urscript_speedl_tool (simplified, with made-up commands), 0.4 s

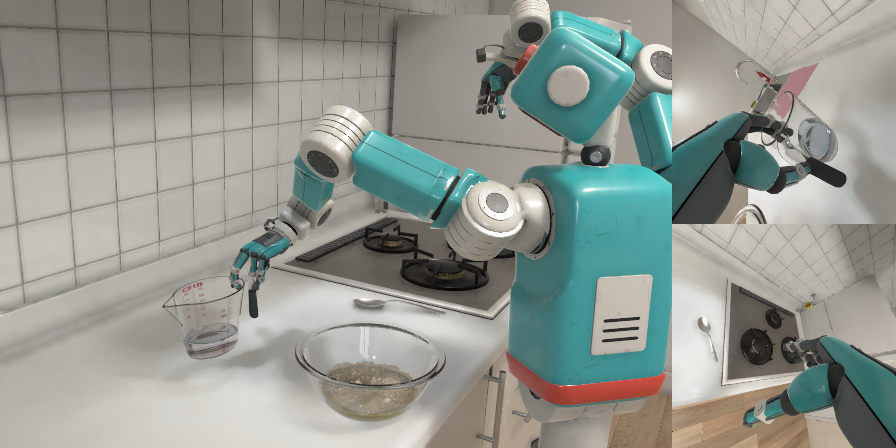R 261 99 1118, 0 100 0, -24 0 97, 63, tips 10 -8 81, 14 69 82, 3 70 83, -8 70 80, -19 69 68. L -129 368 988, -24 95 -18, 67 30 68, 29, tips 10 -12 82, 16 -51 83, 4 -51 82, -7 -28 37, -14 -28 34. Camera 504, 1 26 97, 100 -3 0

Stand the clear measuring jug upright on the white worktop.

right: speedl(in_tool([0.000, 0.001, 0.000, 0.00, 0.00, 0.00]), a=5)
right: rq_move(0)
right: set_thumb([0.000, 0.000, 0.000])
right: set_index([0.000, 0.000, 0.000])
right: set_middle([0.000, 0.000, 0.000])
right: set_ring([0.000, 0.000, 0.000])
right: set_little([0.000, 0.000, 0.000])
left: speedl(in_tool([0.030, -0.018, 0.107, 0.13, 0.04, 0.29]), a=5)
left: rq_move(198)
left: set_thumb([0.000, 0.000, 0.000])
left: set_index([0.000, 0.000, 0.000])
left: set_middle([0.000, 0.000, 0.000])
left: set_ring([0.000, 0.000, 0.000])
left: set_little([0.000, 0.000, 0.000])
